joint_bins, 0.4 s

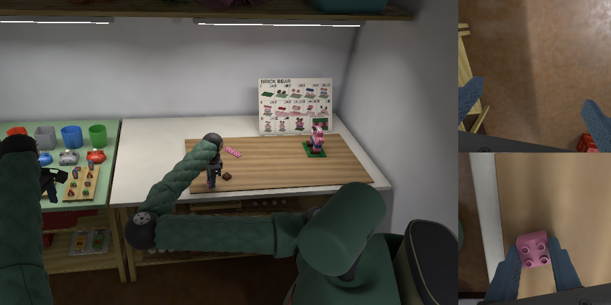R joints 88 -14 88 120 -89 -92 42, 511 -635 30, 0 0 -100, 53 -85 0, 30. L joints 113 15 -93 72 110 -99 58, 865 -51 326, 0 0 -100, 0 100 0, 110. Torso joints 454. Base. Camera 268 564 1071, 12 -81 -58, -98 -18 6

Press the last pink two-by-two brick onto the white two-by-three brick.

140 137 117 128 111 122 102 0 129 128 127 128 129 128 128 255 127 128 128 128
